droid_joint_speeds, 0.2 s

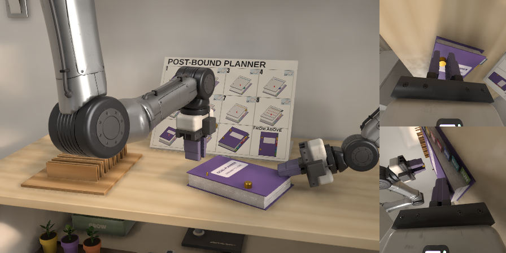R joints -13 56 -66 94 21 34 83, 146 -221 807, 44 84 -32, -15 -29 -95, 0. L joints -8 1 -48 105 -6 -99 92, 226 -27 842, 0 0 -100, 70 -71 0, 16. Torso joints 593. Base. Camera -636 216 1184, 92 -25 -29, -26 -96 -1

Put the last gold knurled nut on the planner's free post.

[0.01, -0.01, -0.01, -0.02, 0.00, 0.01, 0.00, 1.00, -0.39, -0.21, 0.11, 0.04, -0.41, 0.11, 0.85, 1.00, 0.005, 0.000, 0.000, 0.00]
